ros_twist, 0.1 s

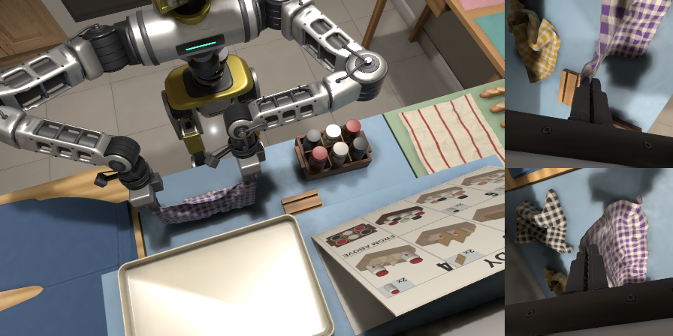R 407 -225 1035, 30 0 -95, -95 0 -30, 2. L 407 31 1036, 30 0 -95, -95 -1 -30, 2. Base. Camera 713 -22 1849, -38 7 -92, 28 96 -4

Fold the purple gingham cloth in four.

right_twist: {linear: {x: 0.059, y: 0.001, z: -0.055}, angular: {x: 0.05, y: -0.05, z: 0.00}}
right_gripper: {position: 0.000}
left_twist: {linear: {x: 0.060, y: 0.000, z: -0.051}, angular: {x: 0.00, y: 0.00, z: 0.00}}
left_gripper: {position: 0.000}
cmd_vel: {linear: {x: 0.000, y: 0.000}, angular: {z: 0.00}}
